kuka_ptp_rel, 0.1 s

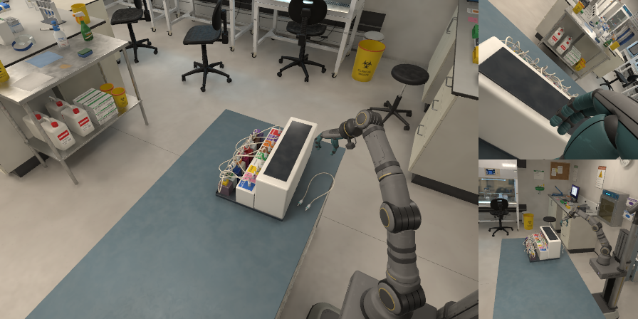R joints 42 26 -16 50 33 78 -44, 438 -341 1191, 0 0 -100, 99 -17 0, 41, tips 12 13 104, 20 66 105, 5 66 105. Torso joints 525. Base. Camera 331 516 1977, 34 -60 -72, -87 -49 -1

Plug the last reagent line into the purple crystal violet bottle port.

PTP_REL {A1 0.02, A2 0.07, A3 0.00, A4 -0.08, A5 0.01, A6 0.02, A7 0.01}
GRIP(40.7)
SET_base({forward 1.7, left 15.9, turn_left -0.01})
